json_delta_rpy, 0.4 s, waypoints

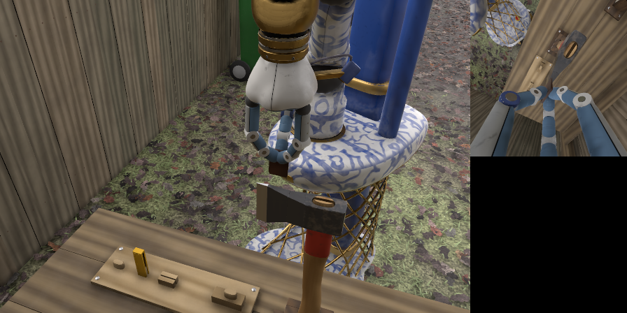R 507 259 1131, -6 -2 -100, 88 47 -6, 0, tips 0 -11 146, 6 4 146, -6 4 146. Base. Camera 854 565 1441, -54 -62 -57, -75 66 -1

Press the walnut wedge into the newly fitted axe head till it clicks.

{"arm": {"position": {"x": -27.8, "y": 62.8, "z": -3.3}, "rotation": {"roll": 0.2, "pitch": 0.2, "yaw": 0.0}, "thumb": {"thumb_x": 0.0, "thumb_y": 12.2, "thumb_z": -7.2}, "index": {"index_x": -14.1, "index_y": -9.4, "index_z": -9.9}, "middle": {"middle_x": 13.5, "middle_y": -8.9, "middle_z": -10.2}}, "base": {"forward": -0.1, "left": -0.2, "turn_left": 0.0}}
